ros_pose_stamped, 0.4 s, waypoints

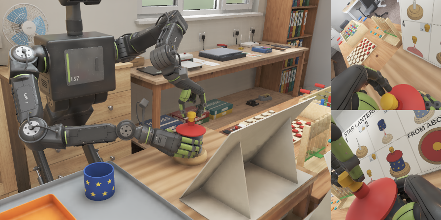R 562 159 870, 0 95 -32, 100 0 1, 77, tips 16 1 125, 22 93 126, 5 94 125, -12 93 122, -27 95 107. L 562 161 967, -1 0 -100, -22 -98 0, 37, tips 15 -21 124, 24 -73 126, 6 -73 126, -10 -41 60, -22 -40 54. Base. Camera 1316 -549 1373, -73 58 -36, 61 79 3
right_pose: {position: {x: 0.5619, y: 0.1588, z: 0.8698}, orientation: {x: -0.573, y: -0.578, z: -0.412, w: 0.410}}
right_gripper: {position: 0.0772}
right_thumb: {thumb_x: 0.0161, thumb_y: 0.0011, thumb_z: 0.1245}
right_index: {index_x: 0.0219, index_y: 0.0931, index_z: 0.1256}
right_middle: {middle_x: 0.0048, middle_y: 0.0936, middle_z: 0.1255}
right_ring: {ring_x: -0.0115, ring_y: 0.0925, ring_z: 0.1217}
right_little: {little_x: -0.0270, little_y: 0.0952, little_z: 0.1069}
left_pose: {position: {x: 0.5621, y: 0.1608, z: 0.9673}, orientation: {x: 0.994, y: -0.111, z: -0.005, w: 0.000}}
left_gripper: {position: 0.0368}
left_thumb: {thumb_x: 0.0150, thumb_y: -0.0213, thumb_z: 0.1240}
left_index: {index_x: 0.0240, index_y: -0.0730, index_z: 0.1256}
left_middle: {middle_x: 0.0064, middle_y: -0.0731, middle_z: 0.1255}
left_ring: {ring_x: -0.0100, ring_y: -0.0414, ring_z: 0.0605}
left_little: {little_x: -0.0218, little_y: -0.0404, little_z: 0.0543}
base: {forward: 0.0000, left: 0.0000, turn_left: 0.000}

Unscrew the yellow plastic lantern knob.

right_pose: {position: {x: 0.5615, y: 0.1585, z: 0.8622}, orientation: {x: -0.577, y: -0.577, z: -0.408, w: 0.410}}
right_gripper: {position: 0.0622}
right_thumb: {thumb_x: 0.0110, thumb_y: 0.0311, thumb_z: 0.1225}
right_index: {index_x: 0.0207, index_y: 0.0761, index_z: 0.1258}
right_middle: {middle_x: 0.0044, middle_y: 0.0846, middle_z: 0.1254}
right_ring: {ring_x: -0.0114, ring_y: 0.0878, ring_z: 0.1222}
right_little: {little_x: -0.0289, little_y: 0.0965, little_z: 0.1063}
left_pose: {position: {x: 0.5626, y: 0.1615, z: 0.9670}, orientation: {x: 0.848, y: -0.529, z: -0.004, w: 0.003}}
left_gripper: {position: 0.0375}
left_thumb: {thumb_x: 0.0148, thumb_y: -0.0206, thumb_z: 0.1241}
left_index: {index_x: 0.0240, index_y: -0.0732, index_z: 0.1256}
left_middle: {middle_x: 0.0064, middle_y: -0.0736, middle_z: 0.1255}
left_ring: {ring_x: -0.0100, ring_y: -0.0394, ring_z: 0.0643}
left_little: {little_x: -0.0216, little_y: -0.0390, little_z: 0.0590}
base: {forward: -0.0002, left: 0.0001, turn_left: 0.000}
